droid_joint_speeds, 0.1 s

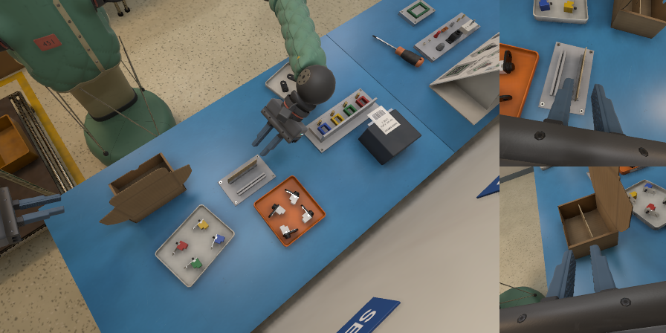R joints 92 66 -77 112 -48 54 -42, 727 -214 1053, 15 85 -50, 99 -17 0, 20. L joints 95 51 -82 83 -51 77 -59, 881 260 1016, 0 -71 -71, -100 1 0, 24. Torso joints 480. Base. Camera 1102 27 1692, -27 24 -93, 61 79 3

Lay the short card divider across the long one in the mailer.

[-0.06, 0.01, -0.02, 0.02, -0.02, -0.05, -0.05, 0.82, -0.10, 0.00, -0.05, 0.06, -0.04, -0.14, -0.05, 0.78, 0.045, 0.000, 0.000, 0.00]
